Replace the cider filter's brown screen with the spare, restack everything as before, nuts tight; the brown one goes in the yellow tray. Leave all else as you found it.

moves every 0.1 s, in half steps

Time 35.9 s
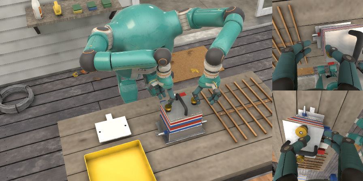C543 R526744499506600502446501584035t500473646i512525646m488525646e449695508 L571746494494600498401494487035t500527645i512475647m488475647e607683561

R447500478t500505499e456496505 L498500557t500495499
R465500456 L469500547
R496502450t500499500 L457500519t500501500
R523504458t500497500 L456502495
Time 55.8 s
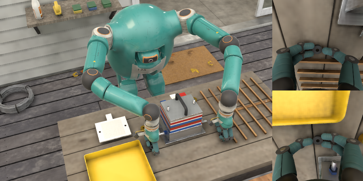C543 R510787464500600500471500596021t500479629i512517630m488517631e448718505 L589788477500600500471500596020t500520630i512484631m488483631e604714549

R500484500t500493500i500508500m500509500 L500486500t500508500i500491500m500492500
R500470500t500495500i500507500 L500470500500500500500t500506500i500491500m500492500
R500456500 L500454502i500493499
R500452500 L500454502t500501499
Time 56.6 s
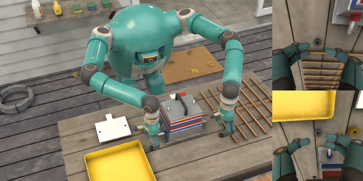C543 R510775464500600499470500596036t500473629i512526630m488526631e447712505 L589776477500600500470500595037t500528629i512474630m488474631e604708550

hold
Lt500500501
Lt500505506i500495506m500495505
Lt500519515i500480514m500480514
Lt500536516i500464516m500463516
Lt500536511i500460510m500460510
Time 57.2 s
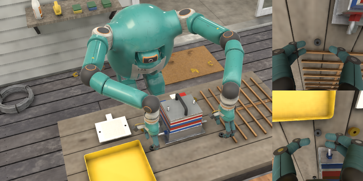C543 R510775464500600500470500596036t500473629i512526630m488526631e447712505 L590776477500600500470500595074t500546644i512454644m488454645e604708550

Lt500529502m500473502
Li500487499m500487499
Li500496499m500496499
hold
hold
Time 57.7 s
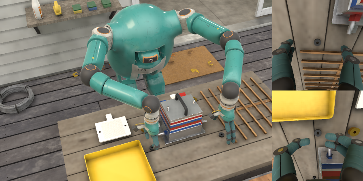C543 R510776464500600500470500596036t500473629i512526630m488526631e447712505 L589776477500600500470500595126t500575646i512426647m488426647e604708550

Rt500494506i500506506m500506505
Rt500480515i500520514m500520514
Rt500464517i500537516m500537516
Rt500464511i500540510m500540510
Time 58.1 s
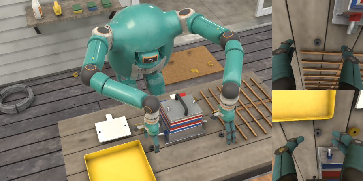C543 R510776464500600500470500596090t500447646i512554647m488553647e447712505 L589776477500600500470500595126t500575646i512426647m488426647e604708550

Rt500471502
Ri500513499m500513499
Rm500504499
hold
R500496500 L500496502t500496500i500504500m500504500
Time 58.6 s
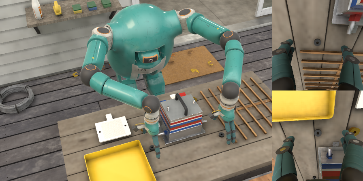C543 R510776464500600500470500596126t500425646i512573647m488573647e447712505 L590776477500600500470500595126t500575646i512426647m488426647e604708550

R500480500e500484502 L502486502t500488500i500512500m500512500
R500458500e502474502 L505470505t500488500i500512500
R500430502e501464504 L510444510t500490499i500511499m500511499
R498408508 L513422517500498500500t500493500i500511500m500511500
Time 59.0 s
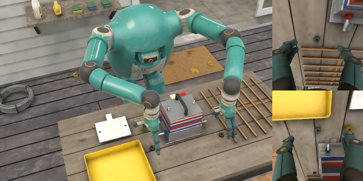C543 R510767464500600500470500596126t500425646i512574647m488574646e447707506 L591770479500600500470500595106t500562646i512439647m488439647e606704552

R499396512 L511416533500484500500t500495500i500511500m500511500
R506398518 L504428550500468500500t500495500i500512500m500512500e534442542
R523412527 L495448571500444500500t500494500i500511500m500511500e545446555
R541432539502500500500 L487470589502422498500t500493500i500512500m500512500e550456562
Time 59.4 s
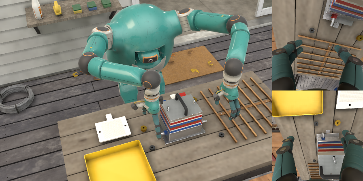C543 R512745468500600499470501596126t500425646i512574647m488574646e449697508 L591754489501600499448501585085t500555646i512453647m488453647e613693561

R561456550 L481484598502410498500t500492500i500512500m500512500e549464566
R576474557 L477490599500406500500t500491500i500512500m500512500e543466567
R585488563 L475492605500404500500t500491500i500512500m500512500e539468568
R588492564 L478490604500404500500t500491500i500512500m500512500e531470564
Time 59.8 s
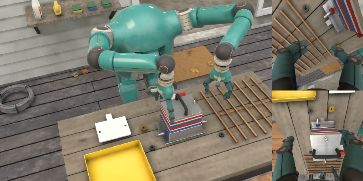C543 R527738480499600500470500596126t500425646i512574647m488574646e459693509 L587751511502600500405502532062t500545646i512467647m488466647e623685576

R580508556500500498500 L480492594500414498500t500491500i500505500m500505500
R564524545 L481494578500428500500t500489500i500505500m500505500
R545528528 L487496552502448500500t500488500
R529524517 L493498533502468500500t500497499i500503499m500503499
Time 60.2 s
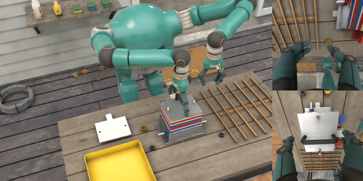C543 R542742491500600500470500596126t500425646i512574647m488574646e470694510 L583749529502600500403502478042t500533646i512474647m488474647e628681586

R515516507 L497500516502484500500t500488497i500511497m500511497
L499498504t500497500i500501500m500501500
Lt500487497i500508498m500508498
Lt500500501i500495501m500495501
